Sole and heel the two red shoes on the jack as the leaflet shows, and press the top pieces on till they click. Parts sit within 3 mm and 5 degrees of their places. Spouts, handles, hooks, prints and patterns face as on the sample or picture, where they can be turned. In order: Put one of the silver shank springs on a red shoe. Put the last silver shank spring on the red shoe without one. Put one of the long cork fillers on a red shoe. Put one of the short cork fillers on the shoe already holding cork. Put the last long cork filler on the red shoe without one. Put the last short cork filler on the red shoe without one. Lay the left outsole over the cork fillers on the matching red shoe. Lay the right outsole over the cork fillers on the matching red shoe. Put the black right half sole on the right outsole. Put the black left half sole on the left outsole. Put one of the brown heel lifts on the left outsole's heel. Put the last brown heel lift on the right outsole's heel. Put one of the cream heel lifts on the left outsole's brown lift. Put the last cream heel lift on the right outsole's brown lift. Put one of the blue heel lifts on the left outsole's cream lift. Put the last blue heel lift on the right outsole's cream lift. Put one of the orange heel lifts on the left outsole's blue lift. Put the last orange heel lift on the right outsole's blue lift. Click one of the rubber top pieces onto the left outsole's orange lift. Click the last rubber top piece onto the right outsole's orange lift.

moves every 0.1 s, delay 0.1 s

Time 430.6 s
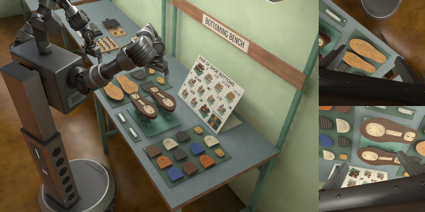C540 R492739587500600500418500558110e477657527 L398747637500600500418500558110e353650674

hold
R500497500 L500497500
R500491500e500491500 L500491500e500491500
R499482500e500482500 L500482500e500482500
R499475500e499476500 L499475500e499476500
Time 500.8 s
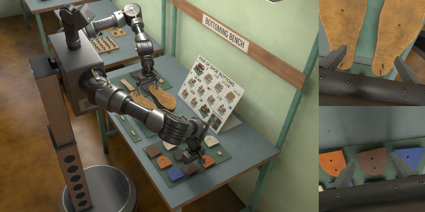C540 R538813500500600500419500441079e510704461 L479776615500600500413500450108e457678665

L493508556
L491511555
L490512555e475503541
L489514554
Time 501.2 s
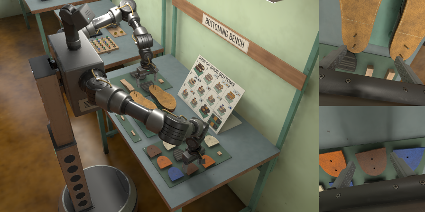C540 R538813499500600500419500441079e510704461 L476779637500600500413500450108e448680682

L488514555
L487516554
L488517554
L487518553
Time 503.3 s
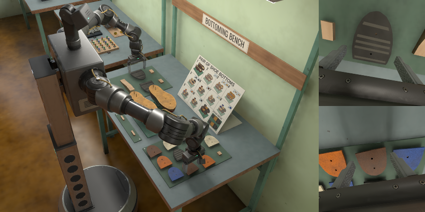C540 R538813499500600500419500441079e510704461 L456813718500600500413500450108e408704716

L499513500
L499515500
L501511500
L500507499
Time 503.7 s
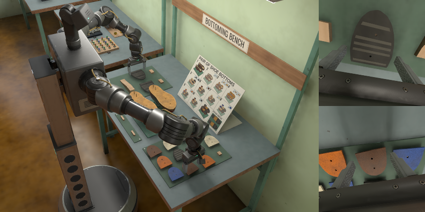C540 R538813499500600500419500441079e510704461 L455817718500600500413500450108e409707716

hold
L500500500
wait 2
L500500500500500500488
hold
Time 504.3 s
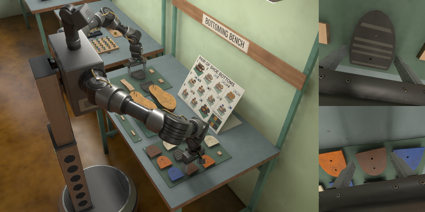C540 R538813499500600500419500441079e510704461 L455818718500600500413500450108e409708715

hold
hold
hold
hold
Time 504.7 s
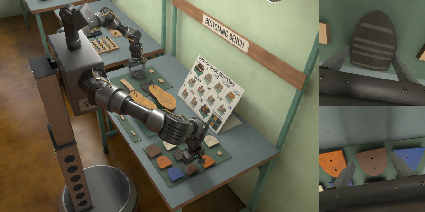C540 R538813499500600500419500441079e510704461 L455818718500600500413500450096e409708715

L501495496
L502485488
L504474478
L505464469
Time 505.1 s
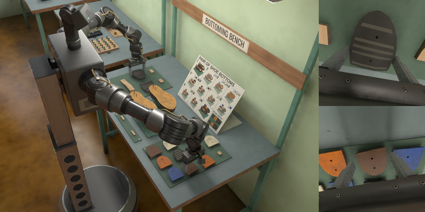C540 R538813500500600500419500441079e510704461 L456815715500600500413500450096e408704716

L506460463
L507459459
L507462457
L508464455
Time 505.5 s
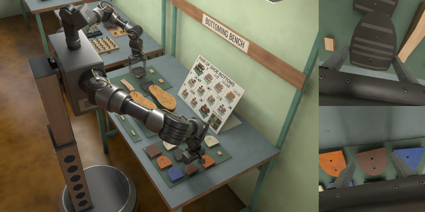C540 R538813499500600500419500441079e510704461 L459799700501600500413501450096e410695716

L508468453e520478489
L509470451
L509472450
L509474448
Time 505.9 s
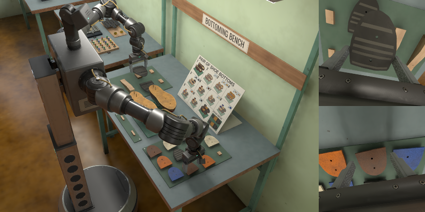C540 R538813499500600500419500441079e510704461 L462786681501600500413501450096e419687710

L509479446
L509483445
L510487444
L510489444e537490464
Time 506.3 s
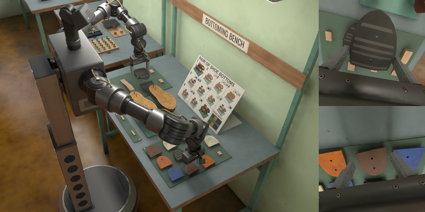C540 R538813499500600500419500441079e510704461 L466778659500600500413500450096e433683700

L510492443
L509494443
L509497442
L510499443
